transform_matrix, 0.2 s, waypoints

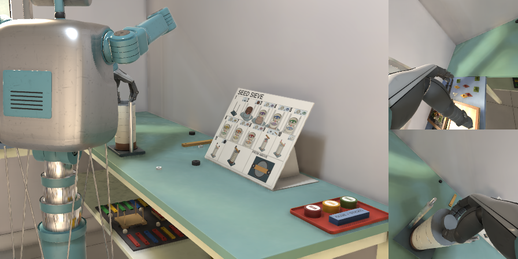R 380 -86 985, -1 0 -100, 70 -71 0, 35, tips 15 22 124, 23 72 125, 6 72 125. L 410 400 1099, 0 0 -100, -100 0 0, 96, tips 15 12 123, 24 -106 124, 7 -106 125. Base. Camera -1366 -904 1273, 94 27 -21, 28 -96 0
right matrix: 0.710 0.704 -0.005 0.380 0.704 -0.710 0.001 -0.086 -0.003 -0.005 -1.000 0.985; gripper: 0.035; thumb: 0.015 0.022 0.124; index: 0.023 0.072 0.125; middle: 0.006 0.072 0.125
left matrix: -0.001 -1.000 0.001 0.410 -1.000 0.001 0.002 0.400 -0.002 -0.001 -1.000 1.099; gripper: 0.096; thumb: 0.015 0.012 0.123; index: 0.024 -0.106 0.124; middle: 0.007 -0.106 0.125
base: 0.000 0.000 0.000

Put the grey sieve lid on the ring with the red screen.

right matrix: 0.710 0.704 -0.006 0.380 0.704 -0.710 0.001 -0.086 -0.004 -0.005 -1.000 0.985; gripper: 0.037; thumb: 0.015 0.021 0.124; index: 0.024 0.073 0.125; middle: 0.006 0.073 0.125
